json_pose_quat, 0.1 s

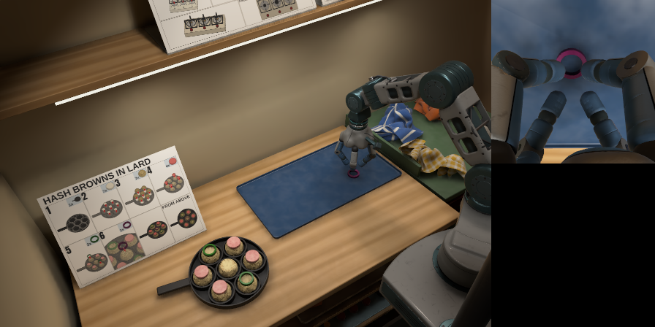R 569 -70 67, 0 0 -100, 71 71 0, 30, tips 0 -25 157, 25 0 158, 0 25 157, -24 0 157. Base. Camera -227 685 1024, 69 -30 -66, -47 -88 -9
{"arm": {"position": [0.569, -0.070, 0.067], "rotation": [0.002, -0.382, -0.924, 0.001], "gripper": 0.030, "thumb": [0.000, -0.025, 0.157], "index": [0.025, 0.000, 0.158], "middle": [0.000, 0.025, 0.157], "ring": [-0.024, 0.000, 0.157]}, "base": [0.000, 0.000, 0.000]}

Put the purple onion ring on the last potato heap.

{"arm": {"position": [0.568, -0.073, 0.040], "rotation": [0.000, -0.382, -0.924, 0.001], "gripper": 0.031, "index": [0.024, 0.000, 0.158], "ring": [-0.024, 0.000, 0.158]}}
